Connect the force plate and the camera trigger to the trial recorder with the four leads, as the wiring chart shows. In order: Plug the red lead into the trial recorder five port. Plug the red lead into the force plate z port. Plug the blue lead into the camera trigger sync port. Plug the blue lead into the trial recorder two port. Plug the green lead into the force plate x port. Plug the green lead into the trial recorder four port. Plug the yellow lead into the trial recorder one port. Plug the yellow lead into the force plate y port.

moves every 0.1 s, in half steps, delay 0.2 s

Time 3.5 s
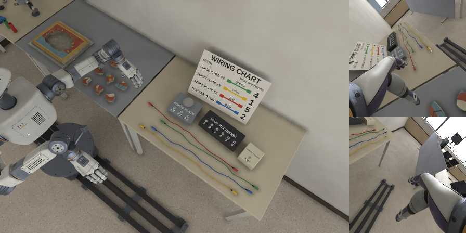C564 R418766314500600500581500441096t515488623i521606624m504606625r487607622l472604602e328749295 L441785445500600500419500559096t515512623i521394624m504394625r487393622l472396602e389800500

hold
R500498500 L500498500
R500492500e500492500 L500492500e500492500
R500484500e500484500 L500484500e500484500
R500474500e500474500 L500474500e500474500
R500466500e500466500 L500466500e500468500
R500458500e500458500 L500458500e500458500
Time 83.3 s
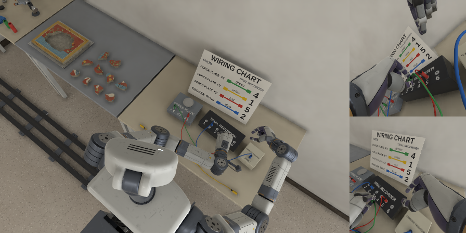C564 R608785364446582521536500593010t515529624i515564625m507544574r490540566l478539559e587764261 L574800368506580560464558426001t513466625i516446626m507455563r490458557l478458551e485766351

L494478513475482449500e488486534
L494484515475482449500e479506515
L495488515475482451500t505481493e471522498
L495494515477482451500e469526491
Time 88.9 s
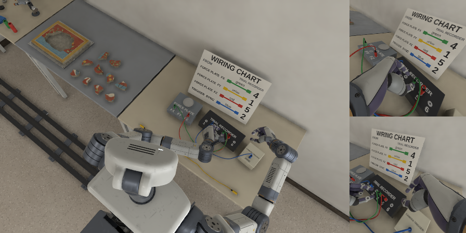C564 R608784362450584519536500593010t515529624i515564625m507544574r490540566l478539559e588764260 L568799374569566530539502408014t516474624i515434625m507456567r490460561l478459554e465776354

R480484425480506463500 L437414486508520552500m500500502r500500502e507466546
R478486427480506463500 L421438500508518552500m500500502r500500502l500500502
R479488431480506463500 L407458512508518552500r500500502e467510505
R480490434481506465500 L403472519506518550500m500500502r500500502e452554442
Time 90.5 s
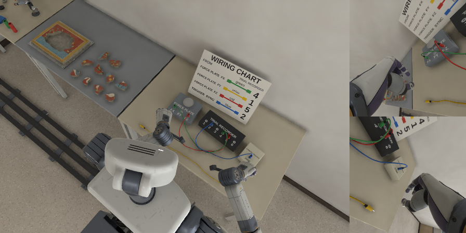C564 R593791311544585471555500584010t515529624i515564625m507544574r490540566l478539559e587763227 L486783386464586537463523410011t515471624i515435625m506456574r490460566l478461560e427787332

R470572460480508463500 L409596517509518548500
R471574462481506465500 L419602514508516544500
R479572471487504473500e450536494 L439598509504512535500
R488566484492502485500e455530491 L463588504502508521500
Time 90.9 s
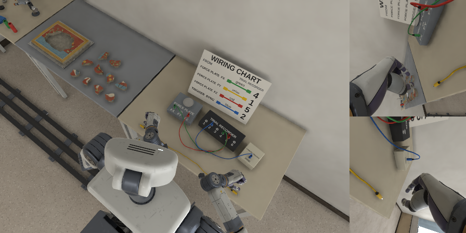C564 R588804302562566458558497581010t515529624i515564625m507544574r490540566l478539559e580769228 L466799391442566547446512417011t515471624i515435625m506456574r490460566l478461560e404781328

R496544493 L485558502
R501520498 L496528501
hold
hold
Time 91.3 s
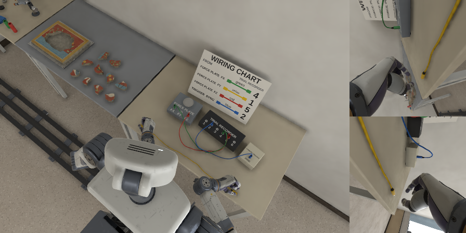C564 R586814299568557454559495581010t515529624i515564625m507544574r490540566l478539559e572775226 L459814392436557551441505419011t515471624i515435625m506456574r490460566l478461560e396777327

hold
R500516500 L500514500
R499532502 L500530500
R499540502 L500542500
R500538500 L502540501
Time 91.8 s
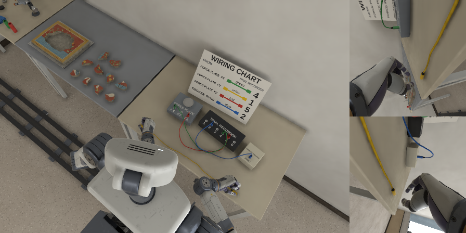C564 R586816299568557454559495581010t515529624i515564625m507544574r490540566l478539559e571775226 L459816392436558551441505419011t515471624i515435625m506456574r490460566l478461560e396778327

R500534500 L501534502e505502504
R500528500 L500528500
R500518500 L500518500
R500512500 L500512500
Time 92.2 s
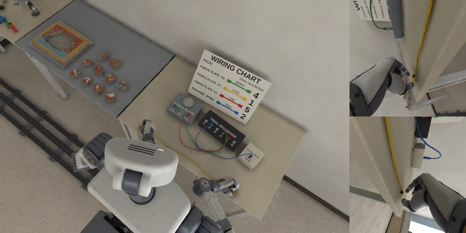C564 R586823299568557454559495581010t515529624i515564625m507544574r490540566l478539559e570776227 L459823392436558551441505419011t515471624i515435625m506456574r490460566l478461560e397778326

R501506498500502500500
R501504498t502500501
Rt503502500i501498500
Rt503507499i501493499m500500498r500500498l501500498 Lt503496500i501505500
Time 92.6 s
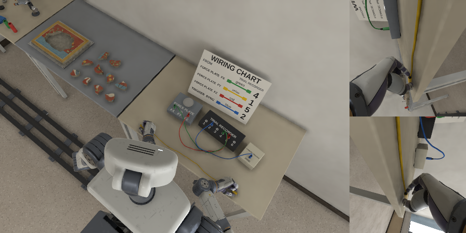C564 R586825299568557454559495580009t513530624i515564625m507544574r490540566l478539559e569777227 L459825392436558551441505419010t513471624i515435625m506456574r490460566l478461560e398779326

Rt503513496i502487496m500500497r500500497 Lt503496500
Rt504516495i503484494m500500497l501500497 Lt502495500i500505500
Ri502486495m500500497r500500497 Lt502496500i500506500
Rm500500497r500500497l501500497 Lt502496500i501506500
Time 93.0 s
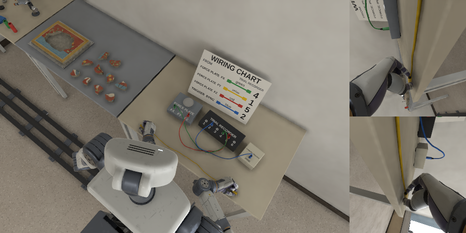C564 R586825299568557453560495580000t514537622i516560624m507544572r490540564l479539558e569777227 L459825392436558551441505419007t513469624i515438626m506456574r490460566l478461560e398779326

Rt502510497m500500497r500500497 Lt502496500i501507499
Rm500500497r500500497l500500498 Lt502496500i501508499
Rt502511497m500500497r500500497l500500498 Lt502500500i501507499
Lt502494498i501510497m500500499r500500499l501500499
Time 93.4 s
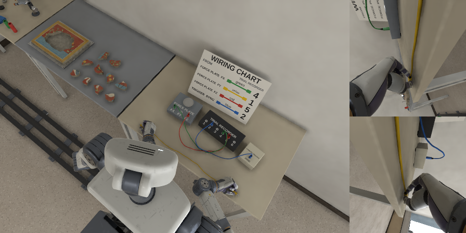C564 R586825299568557454560495580000t514537622i516559624m507544569r490540561l479539555e569777227 L459825392436558551441506420003t513466624i515441626m506456574r490460566l478461560e398779326

Ri502487496m500500497r500501498l500501498 Lt503487496i503515494m500500497r500500497l501500497
R500496500 L498494499t503482494i503519492
R500480500 L498478499m500500497r500500497l501500497
R497456510503498505500t502513496i502486495m500501498r499501499l500501499 L507452504493502494500t503484494i503515494m500500497r500500497l501500497
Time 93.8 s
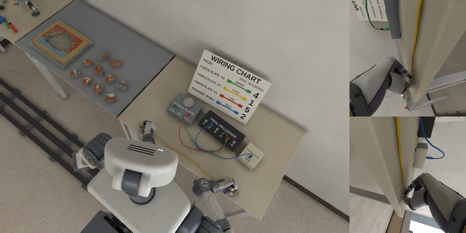C564 R586825299568557454560495580000t514538623i516559624m507544565r490540558l479540552e569777227 L459825392436557551441506420000t514465624i516444626m506456572r490460564l479461558e398779326

R488436528508494515500t502508498i502491497e519490508 L521426508482504484500t502489497i502510497m500500497
R477420550512492529500t502504499i501496499r500501499l500501499e521492521 L532410512471508473500t501491497i501508497m500500497r500500497l500500498
R471408569516490538500r500501499l500501500e517498534 L540408514464510466500i501510497m500500497r500499497l500500498
R465402582518490545500t501506498i501494498e511504549 L543412517461510463500t502489497i502512496m500500497l500500498e500488550
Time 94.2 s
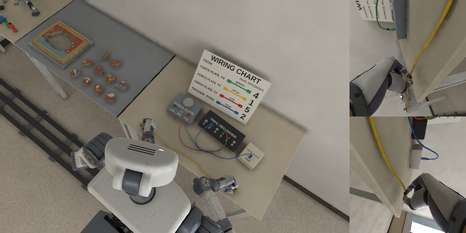C564 R585818301566561456558496581000t514537623i516558624m507545563r490541557l478541551e571776227 L461817393439563548440504420000t514465624i516444626m506456569r490460561l479461555e396777328

R464404585519488547500r500501499e507506561 L545418517461510463500t502487496i502514495m500500497r500499498l500499498
R464412587519488547500t500505499i500495499r500501500 L546426520459510463500t502485495i503515494m500500497
R468424588519488547500 L552436522459512463500t502487496i503513495r499499499l500499499
R468434593519488547500 L555442525459512463500t502488496i502511496m500499498r499499499l500499499
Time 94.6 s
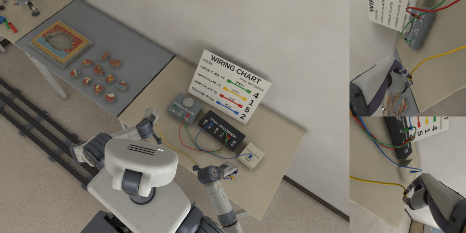C564 R578800316548582468553502585000t515536623i517559625m507545563r490542556l478542551e574776236 L470800395460585533435499424000t514465624i516444626m507456565r490460558l479460553e396775337

R471444598519488547500t501506498i501493498m499500501 L560452528459510463500t501490497i500509497
R472454602520488546500 L564464531459510463500t501491497i500508497r500499499l500499499
R473460605521488548500t501507498i501492498 L569472535459510461500r500498499
R474470609521488548500t501509497i501490497 L572480540459510461500t502491498m500500501r500499500
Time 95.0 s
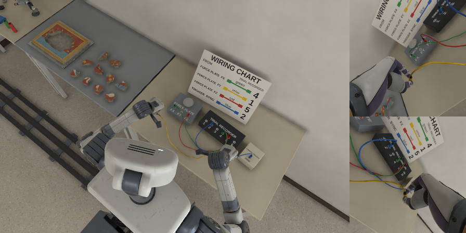C564 R570786338517597485543507590000t514536624i516559625m506545563r490543556l478542551e571778256 L483788400488599506428495430001t514465624i516444626m507455563r490459557l478459551e407776349

R475482612521488548500t502511497i502489496m500500499 L575488543459510461500t502489497i502511496r500499500
R477494614522488546500t502513496i502488495e493486558 L577498544459512463500t502488497i502513496
R478502617521488548500t502514495i502486495r500500499e508478550 L577506544459512463500t502486495i502514495m500500499
R479504615521488548500t502516494i502485494e523468549 L575526541463510464500t502484494i503516494
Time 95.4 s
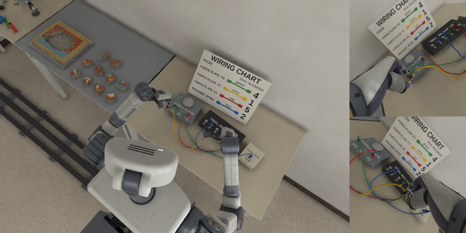C564 R563781360486599498533506594000t514537624i516558625m506545563r490543556l478542551e567777270 L499785406513597478422496437001t514465624i516444626m507455564r490457556l478458551e420777357

R479506615521490548500e530462548 L570556537466508467500t502483494i503517493
R480508604519492541500i503485494e531460543 L552578528474506476500t502482494i503518493
R485514587517494534500e527462537 L527586514487502486500t503482494
R489520566513494527500e512474531 L505576504
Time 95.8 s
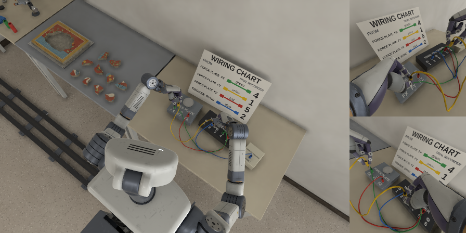C564 R557781383455589508523503597000t514537623i516558625m506545563r490543556l478542551e573769281 L514791413531583453417499444000t514465624i516444626m507455563r490457556l478458551e433777361

R492522548508496521500e496486526 L497562497
R495518532507498512500 L497538497i504519492
L500520500t502488496i502514495
Rt503512496i501488496 Lt502492498i500510497
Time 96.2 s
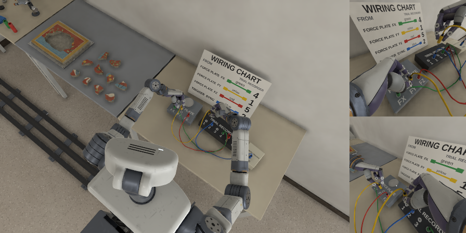C564 R554783396439578512519499598000t514537623i517558625m506545563r490543556l478542551e573765287 L516804414534580450417501444000t514464624i516444626m507455563r490457556l478458551e435779358

Rt502507498i500493498l500500499
Rt502506498i500494498 Lm500500501
Rm500500501l501500500 Li501511496
Rr500500501 L500500500
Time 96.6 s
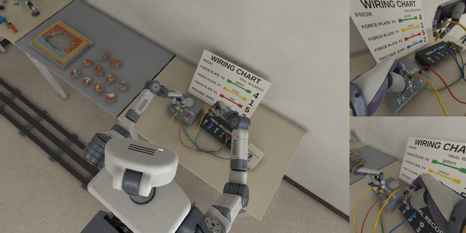C564 R554784397439578514519498598000t514537623i516558625m506545563r490543556l478542551e573765287 L516806414534580451417501444001t513465624i517444626m507455562r490457556l478458551e435779358

hold
hold
hold
L501506502491500502500
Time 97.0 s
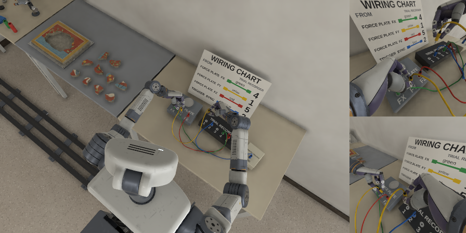C564 R554784397439578514519498598000t514537624i516558625m506545563r490543556l479542551e573766287 L516806414534580451417501444002t514466625i516445626m507455563r490457556l478458551e435779358

R500500500499500502500 L503510505484500504500t502486496i502514495l500500501
L503508505486500504500t503483495i503516494
hold
L500502500m500500499l501500499
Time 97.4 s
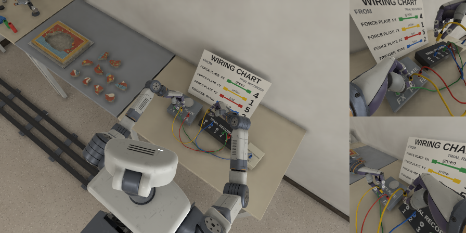C564 R554784397438578513519498598000t514537624i516558625m506545563r490543557l479542551e573766287 L516807415533577446417496444001t514466625i516445626m507455563r490457556l478458551e437777360

hold
hold
hold
hold
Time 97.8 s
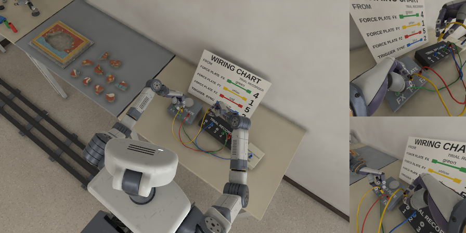C564 R554784397438577513519498598000t514537624i516558625m506545563r490543557l479542551e573766287 L516807415532577445417495444001t514465625i517445626m507455563r490457556l478458551e437777360

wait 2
L499502502
L501502504
L501504504
L499506502
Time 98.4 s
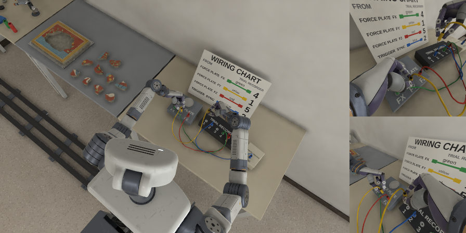C564 R554784397438577513519498598000t514537624i516558625m506545563r490543557l479542551e573766287 L516807415532577445417495444001t514465625i517445626m507455563r490457556l478458551e437777360

L498510499
L500512500
L500510500
Lt502482494i502518493
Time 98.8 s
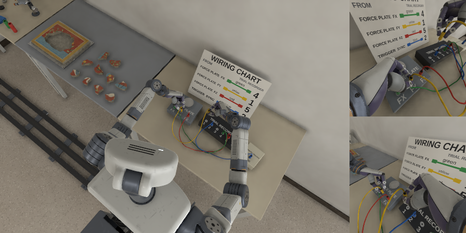C564 R554784397438577513519498598000t514537624i516558625m506545563r490543557l479542551e573766287 L516808415532577445417495444001t514465625i517445626m507455563r490457556l478458551e437777360

Lt502479492i503521491
Lt503476490i505524489
Lt503473489i505527488
Lt503469486i506531484
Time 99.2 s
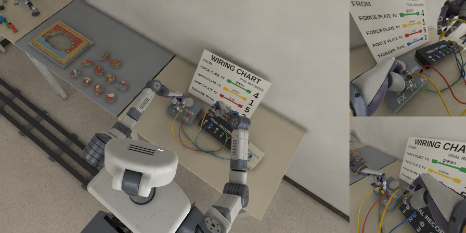C564 R554784397438577513519498598000t514537624i516558625m506545563r490543557l479542551e573765287 L516809415532577445417495444000t515465625i516445626m507455562r490457556l478458551e437777360

L498506499t504468485i507532483
L499508498i506532482
L499514498
L499518498
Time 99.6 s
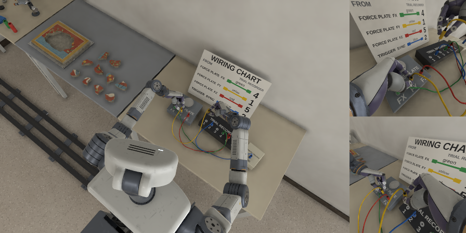C564 R554784397438577513519498598000t514537624i516558625m506545563r490543557l479542551e573766287 L516809415532577445417495444000t514464624i516445626m507455562r490457556l478458551e437777360

L501522498
L501522496
L501526496
L499528496
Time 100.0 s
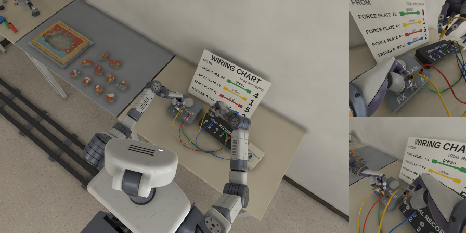C564 R554784397438577513519498598000t514537624i516558625m506545563r490543557l479542551e573765287 L516811415533577445417495444000t515465625i517446626m507455562r490457556l478458551e437777360

L499526496
hold
hold
R505514504497500503500 L501512498t503470487i505528485m500500501l500500501
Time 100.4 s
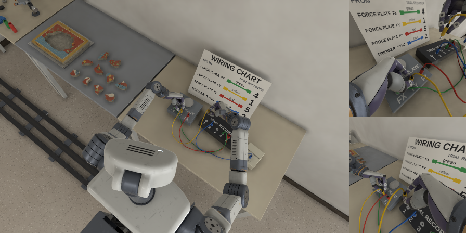C564 R554784397438577514519498598000t514537624i516558625m506545563r490543557l479542551e573765287 L516812415533577445417496444000t515465625i517446626m507455562r490457556l478458551e438777360

R507526504494500505500 L499504502500500500500t502484494i502513494m500501505r500502504l501502502
R507538504493500504500 L499502504t500500499i499496499m500502510r500504506l501502505
R503544503495500503500 L496498505t500506500i498490500m500500508r500502505l501502507
R501548502 L489480517t500506500i498489500m499500506r500500503l500501506
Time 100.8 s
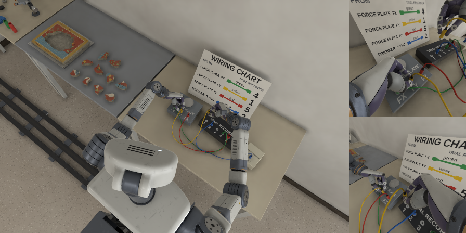C564 R555787397437576512519501598000t514537624i516558625m506545563r490543557l479542551e572766287 L516812415533577445417496444000t515465625i517445626m507456566r490458558l479460552e438777360

R499548502 L483456528t499506500r500500502
R499542502 L486424521504500499500i499497500r500500502
R500538500 L494402505508500500500m500501501r500500502l500500501
R498530499 L504406487510502501500r500500502
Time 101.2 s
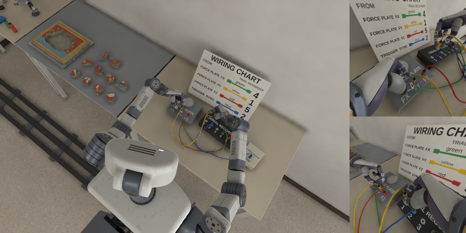C564 R555797397436576510519502598000t514537624i516558625m506545563r490543557l479542551e570767287 L514804419533578446417496444012t516473624i515435625m506456574r490460563l479461559e436776363

R501526498 L512424474510502501500t500499500r500500502
R501522498 L512446472
R502520501 L510460480504500499500t500498500
L505480489
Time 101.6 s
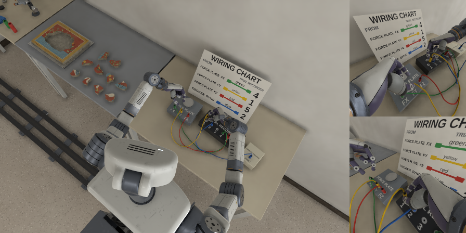C564 R555802397436576510519502598000t514537624i516558625m506545563r490543557l479542551e569768287 L515790416532581451417499444012t515473624i515435625m506457574r490460566l478461560e434775363

R499504502
hold
L500500500
hold
hold
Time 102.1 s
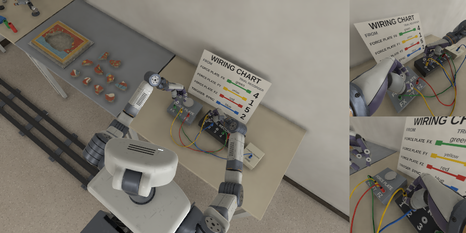C564 R555804397436576510519502598000t514537624i516558625m506545563r490543557l479542551e568768288 L516786414533582452417500444010t515471624i515435625m506457574r490460566l479461560e434775363

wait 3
R501504498t502510497i502490496l500500501 L500498500
R501508498t502512496i502487495
Rr499500499l499500500
Ri502488496l500500499
Rm500500499
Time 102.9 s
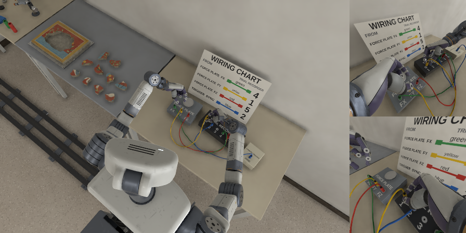C564 R555804397436576510519502598000t514537624i516557625m506545563r490543557l478542552e568768287 L516786414533582452417500444010t515471624i515435625m506457574r490460566l479461560e434775363

hold
hold
R498504499
R498508499
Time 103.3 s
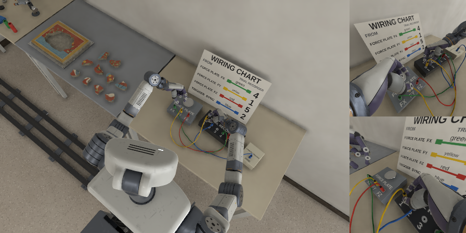C564 R555805397436576510519502598000t514537624i516557625m506545562r489543556l478542551e568768287 L516786414533582452417500444010t515471624i515435625m506457574r490460566l479461560e434775363

R500512500
R500512500
R500512500
R500514500t502514495i502487495
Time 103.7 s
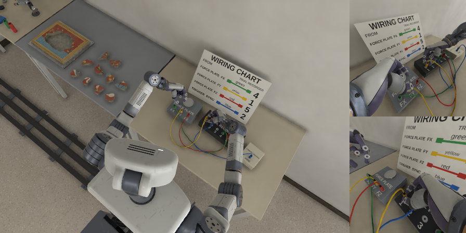C564 R555806397436576510519502598000t514537624i516557625m506545562r489543556l478542551e567769287 L516786414533582452417500444010t515471624i515435625m506457574r490460566l479461560e434775363

R500514500t502517494i502484494
Rt502520492i503481492 L499502502
Rt503523491i504478490
Rt504526489i505476488
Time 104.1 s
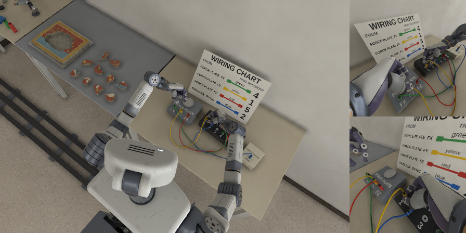C564 R555808397436576511519502598000t515537624i516557625m506545562r489543556l478542551e567769288 L516786414533582452417500444010t515471624i515435625m506457574r490460566l479461560e434775363

Rt504528487i505473486
Rt504528487
Ri505474487
R500504500t502520492i503481492m500500502r500499502l500499501
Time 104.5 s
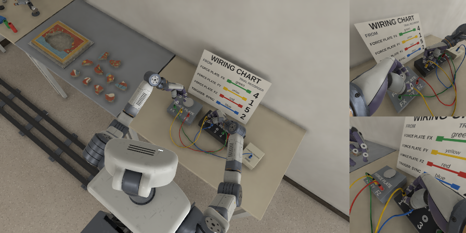C564 R555808397436576511519502598000t515538623i517556625m506545562r489543556l478542551e567769288 L516786414533582452417500444010t515471624i515435625m506457574r490460566l479461560e434775363

R500502500501500498500t501504498i500496498m500499504r501498507l501498505
R494500500502500486500t500493501i498506501m500499509r500498506l500499506
R488496499504500474500t500491501i497508501m500499506r500499504l501499507
R488496497502500478500t500491501i498508501r500500502
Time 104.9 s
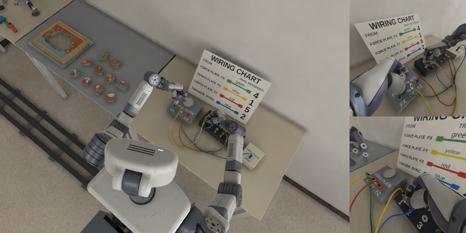C564 R555808397437577511519502598000t515537623i517557625m506544565r490541560l478540554e567769287 L516786414533582452417500444010t515471624i515435625m506457574r490460566l479461560e434775363

Ri499504500m500500502r500500502l501499503
R500498500501500498500t500499500i500501500m500500502r500500502
Rt500507500i501494500m500500504r500500503
Rt500506500
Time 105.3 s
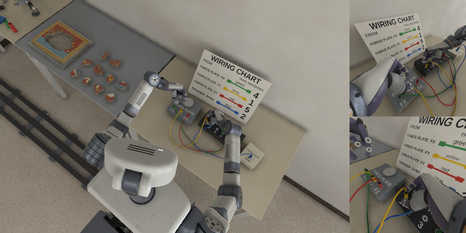C564 R554807397447584512519498598012t515528624i515565626m506543572r490540564l479539560e567770285 L516786414533582452417500444010t515471624i515435625m506457574r490460566l479461560e434775363

Rt500506500i501493500
R500500500t500505500i501493500
Ri500499499
Rt500501500i500495499
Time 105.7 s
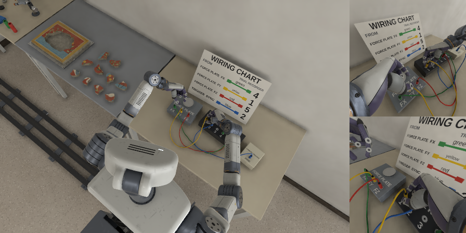C564 R554807397447584512519498598002t515535625i516559627m506543574r490540566l479539560e567770285 L516786414533582452417500444010t515471624i515435625m506457574r490460566l479461560e434775363

Rt501512495i502485494m500500498r500500498l500500498
Rt503523490i505474489m500500497r500500497
Rt504530486i507468484m500500497l501500497
Ri507468483m500500497r500500497l501501497
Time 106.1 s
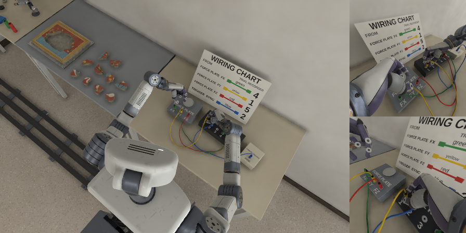C564 R554807397447584512519498598000t515536624i516557626m506544573r490540564l479539558e567770285 L516786414533582452417500444010t515471624i515435625m506457574r490460566l479461560e434775363

Rm500500497r500500497
Rm500500497r500500497l501500498
Rm500500497r500500497l500500498
hold
R500500500498500501500m500500497r500501497l500500498
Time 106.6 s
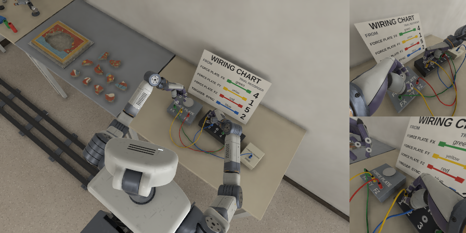C564 R554807397447584512519498598000t515537624i516557626m506544569r490540561l479540555e567770285 L516786414533582452417500444010t515471624i515435625m506457574r490460566l479461560e434775363

R501500502493500502500
R501500502491500502500m500500497l500501498
R501502502
R500506500m500501498r499501499
R500512500
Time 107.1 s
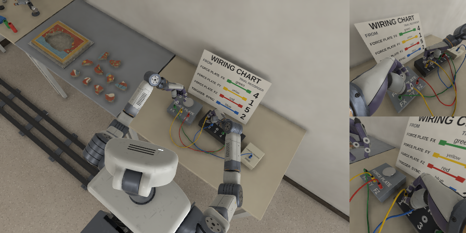C564 R554807397446584509519501598000t515537624i516557626m507544565r490541558l479540553e567769287 L516786414533582452417500444010t515471624i515435625m506457574r490460566l479461560e434775363

R501516498i506468484m500501498r500501499l500501499
R501520498
R501524498
R501528498
